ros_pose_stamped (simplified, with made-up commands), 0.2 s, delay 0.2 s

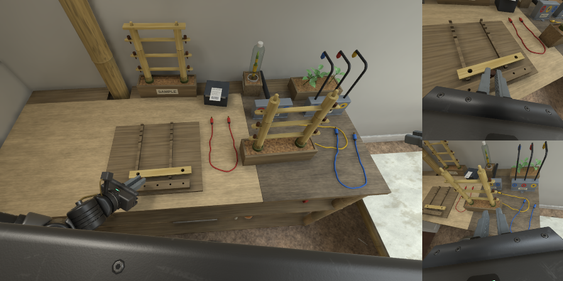R 422 -452 398, 69 38 -62, 48 -88 0, 17. L 373 282 106, 75 -31 -58, -38 -92 0, 12. Base. Head 5 57. Camera 119 6 796, 54 4 -84, 8 -100 0
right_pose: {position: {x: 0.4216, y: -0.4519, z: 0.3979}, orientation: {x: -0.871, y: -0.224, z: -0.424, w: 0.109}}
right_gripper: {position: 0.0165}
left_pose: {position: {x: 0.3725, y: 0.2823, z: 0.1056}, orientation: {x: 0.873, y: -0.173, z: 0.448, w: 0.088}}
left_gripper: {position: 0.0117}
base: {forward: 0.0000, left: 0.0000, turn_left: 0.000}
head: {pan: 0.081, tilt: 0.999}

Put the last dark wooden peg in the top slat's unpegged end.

right_pose: {position: {x: 0.4218, y: -0.4523, z: 0.3977}, orientation: {x: -0.871, y: -0.224, z: -0.424, w: 0.109}}
left_pose: {position: {x: 0.4073, y: 0.2188, z: 0.1541}, orientation: {x: 0.852, y: -0.258, z: 0.437, w: 0.131}}
left_gripper: {position: 0.0000}
